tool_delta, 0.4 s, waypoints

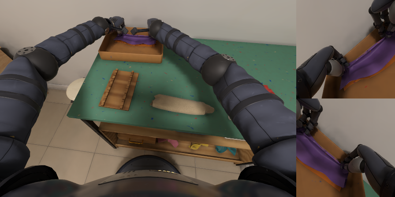R 17 436 708, 0 90 43, -8 -43 90, 0, tips 17 39 126, 22 51 126, 8 50 127, -12 47 122, -28 49 109. L -146 437 724, 10 90 42, -26 43 -86, 0, tips 8 -47 121, 18 -51 125, 3 -56 127, -12 -47 122, -28 -49 109. Base. Head 0 58. Camera 1260, 0 85 53, 100 0 0

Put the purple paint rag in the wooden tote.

R499503503500500500500t503540481i496479490m496488493r500500500l500500500 L499497503499499500500t511478487i502515493m502513493r500499500l500499500 B500500501 E501500
